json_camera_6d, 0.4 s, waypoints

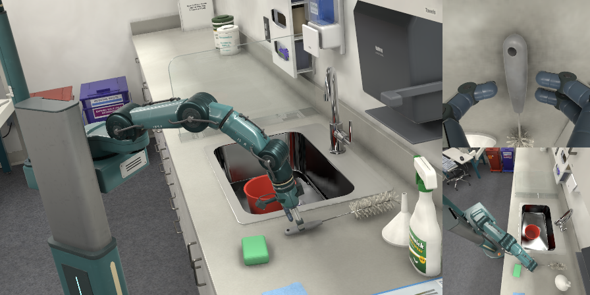R 211 211 1528, 33 85 42, -20 -37 91, 34, tips 0 -25 108, 10 24 109, -10 24 109. Camera 847, -13 -91 -39
{"arm": {"position": [0.211, 0.211, 1.528], "rotation": [-0.924, 0.380, -0.044, -0.195, -0.371, 0.908], "gripper": 0.034, "thumb": [0.000, -0.025, 0.108], "index": [0.010, 0.024, 0.109], "middle": [-0.010, 0.024, 0.109]}}

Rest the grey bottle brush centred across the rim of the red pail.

{"arm": {"position": [0.220, 0.230, 1.538], "rotation": [-0.923, 0.383, -0.042, -0.194, -0.368, 0.909], "gripper": 0.034, "thumb": [0.000, -0.025, 0.109], "index": [0.010, 0.024, 0.109], "middle": [-0.010, 0.024, 0.109]}}
